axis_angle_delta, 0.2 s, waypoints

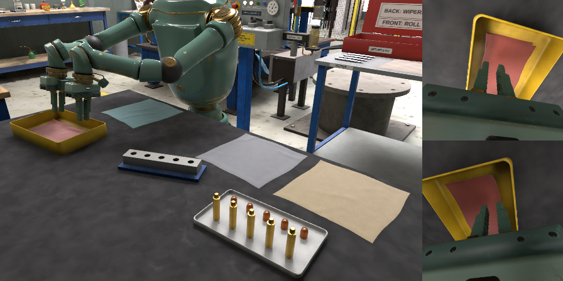R 674 -113 69, 21 4 -98, -96 -17 -22, 16. L 651 36 69, 21 4 -98, 96 17 21, 16. Base. Camera 1106 1087 486, -65 -62 -44, -68 73 0

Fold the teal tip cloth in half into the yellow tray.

right position: -0.1 0.0 1.0; rotation: 0.03 1.00 0.00 0.8
left position: -0.1 0.0 1.0; rotation: 0.03 1.00 0.00 0.8
base: 0.0 0.0 0.0
